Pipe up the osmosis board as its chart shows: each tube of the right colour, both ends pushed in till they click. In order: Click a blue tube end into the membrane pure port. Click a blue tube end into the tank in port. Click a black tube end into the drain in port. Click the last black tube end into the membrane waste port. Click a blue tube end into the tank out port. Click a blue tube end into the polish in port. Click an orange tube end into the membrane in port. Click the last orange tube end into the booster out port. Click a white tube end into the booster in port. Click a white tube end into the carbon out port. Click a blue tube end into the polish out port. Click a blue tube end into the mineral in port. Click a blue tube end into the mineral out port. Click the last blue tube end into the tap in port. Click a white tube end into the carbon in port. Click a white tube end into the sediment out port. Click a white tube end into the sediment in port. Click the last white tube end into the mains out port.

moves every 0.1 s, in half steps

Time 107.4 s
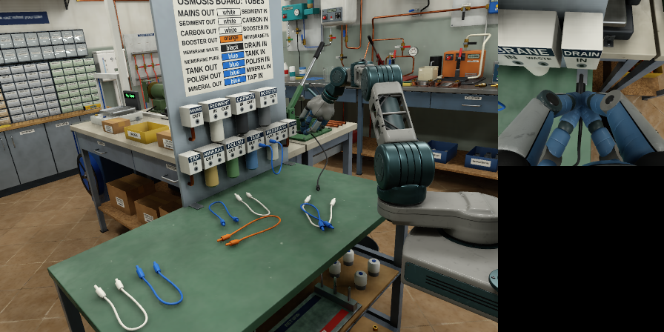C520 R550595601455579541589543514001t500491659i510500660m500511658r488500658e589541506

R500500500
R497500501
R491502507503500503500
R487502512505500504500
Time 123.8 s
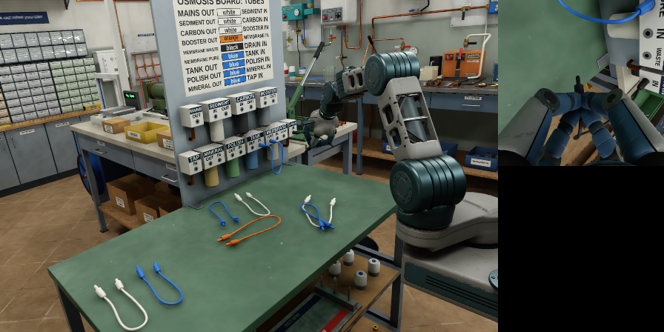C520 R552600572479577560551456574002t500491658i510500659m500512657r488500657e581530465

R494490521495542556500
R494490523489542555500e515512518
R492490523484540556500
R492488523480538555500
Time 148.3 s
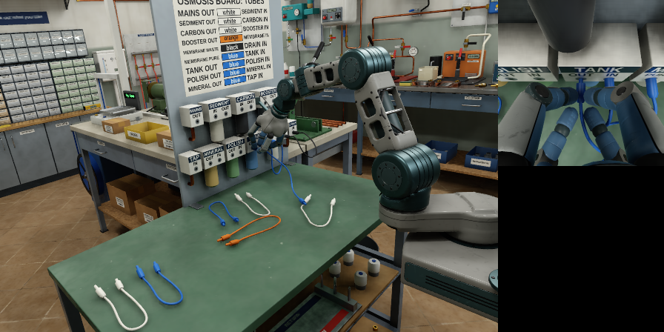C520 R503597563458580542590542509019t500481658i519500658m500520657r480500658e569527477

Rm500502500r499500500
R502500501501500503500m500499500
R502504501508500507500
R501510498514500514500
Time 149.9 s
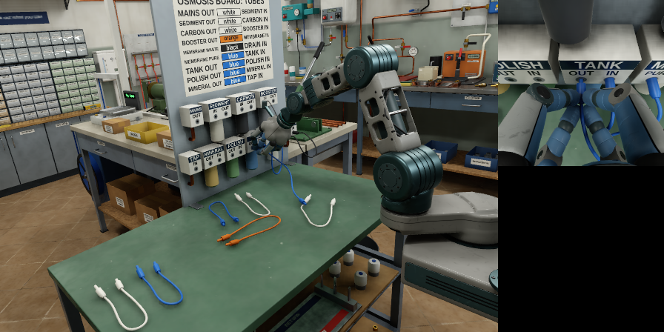C520 R503599563448568552584552515010t500484657i516500658m500513659r488500659e571526473

Rm500493499r507500499
Rm500492499r503500499
Rt500503499i495500498m500492496r508500496
Rt500506497i489500495m500487492r514500492
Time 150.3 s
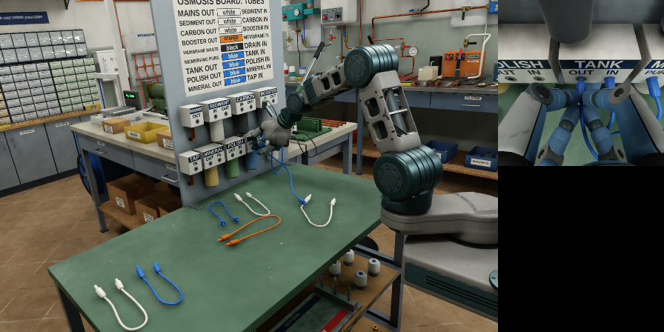C520 R503599562448568552584552515007t500485657i515500657m500512659r488500659e571526473

Rt500508497i487500494m500485491r517500491
Rt500503499i494500497m500490494r512500494
R494498504
R491498507m500489494e493508502
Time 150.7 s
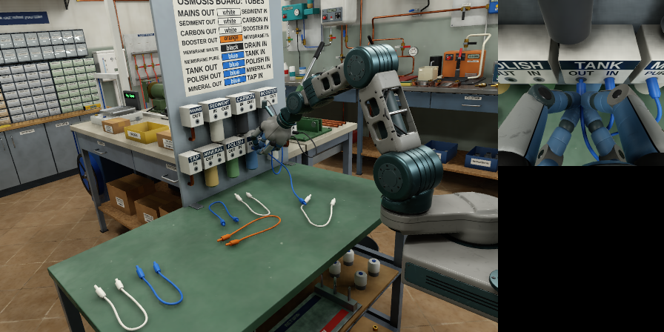C520 R503599563449568552584552515005t500488656i511500656m500512659r489500659e571526473

R490496511
R487498512
R486498514
R486498514
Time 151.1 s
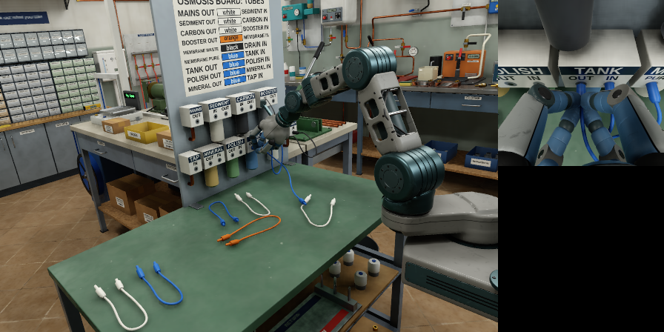C520 R502598564449569552584552515005t500488656i511500655m500512659r489500659e570527473

R487500512
R490500511
R489500513
hold
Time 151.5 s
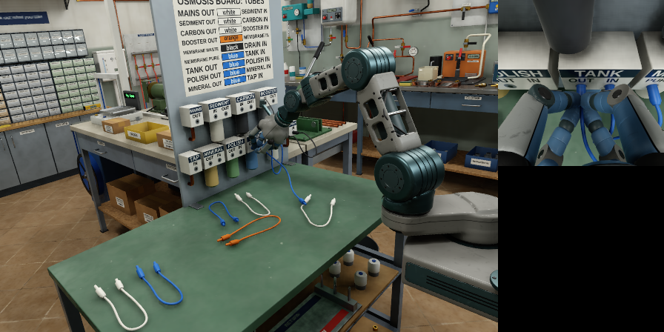C520 R501598564449569552584552515005t500488656i511500655m500512659r488500659e569527474

hold
hold
R494502504t500499500i498500499m500492495r509500495
R500500500t500492501i507500501m500503498r497500498
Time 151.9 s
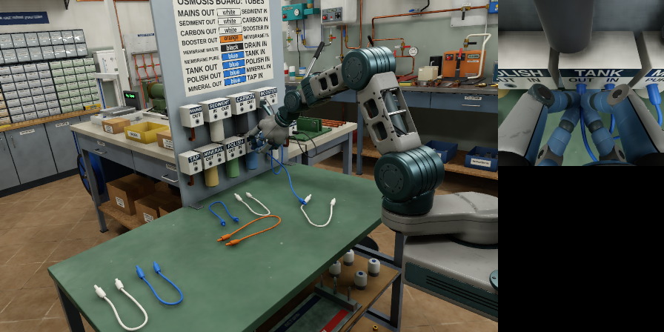C520 R502598564449568552584552515006t500487656i511500655m500512658r488500659e569527474

R507496492t500485501i517500502m500515499r484500499
R516490485t500482501i520500502m500519499r480500499
R526476475t500487501m500518500r482500500
R531464468m500510500r490500500
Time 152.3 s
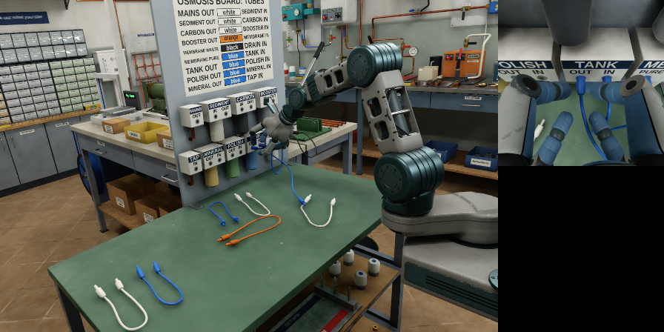C520 R505595560448568552584552516042t500469657i530500657m500531658r470500658e572525470

R534458465502502501500m500504500r496500500
R540458461502504501500r499500500
R551458446504506501500
R565456432506508502500
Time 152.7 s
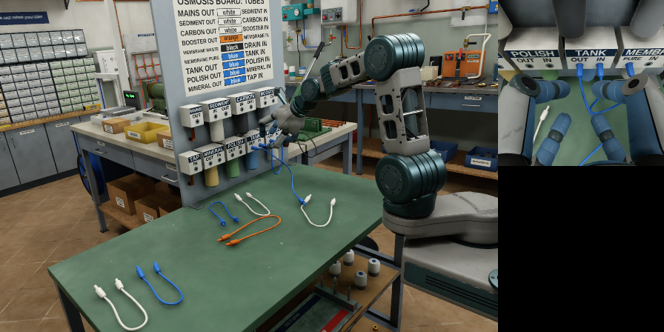C520 R515586550449566556584553514045t500468657i532500657m500532658r468500658e578520456

R574456418508506496500
R577458415511502487500
R576466419517490470500
R572470424521476454500
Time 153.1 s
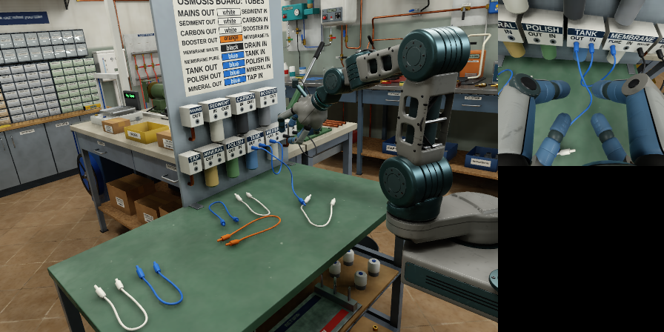C520 R531577533456565561589539523045t500468657i532500657m500533658r468500658e587518432

R564476434520466445500
R555482441517462442500
R548488449514460443500
R540492455510458444500
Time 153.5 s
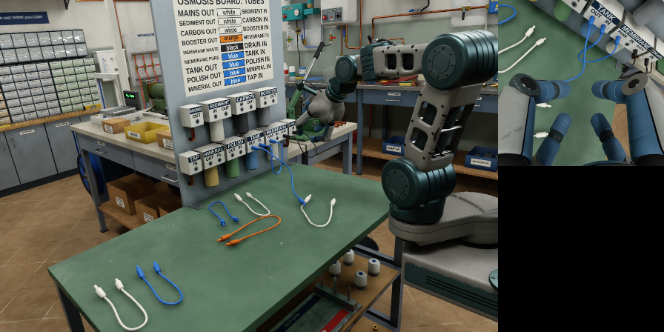C520 R543574521467573559586499550045t500468657i532500657m500533658r468500658e593521417

R535494462505458444500
R531498467502456448500
R527500472497452448500
R524502475494450451500
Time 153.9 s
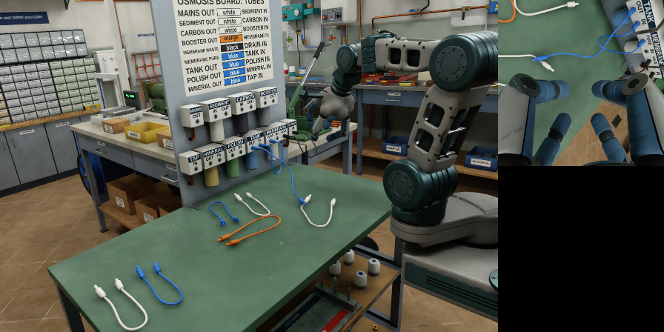C520 R549574513478583551559470575045t500468657i532500657m500533658r468500658e595521415

R518506479489448454500
R514508484487448455500
R510512489481446457500
R507514492478446460500
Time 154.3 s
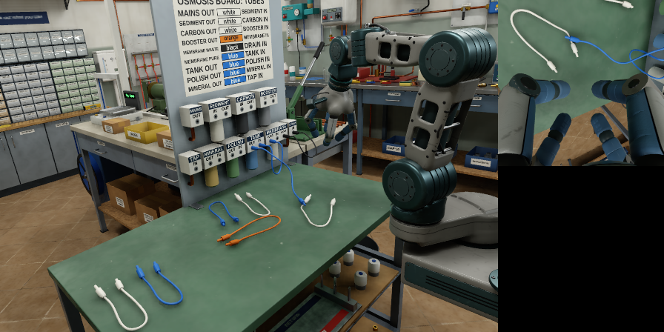C520 R553576509489593535515467593045t500468657i532500657m500533658r468500658e593519421

R504518495474446465500
R499520497471446468500
R497522503465446473500
R493526508461446478500
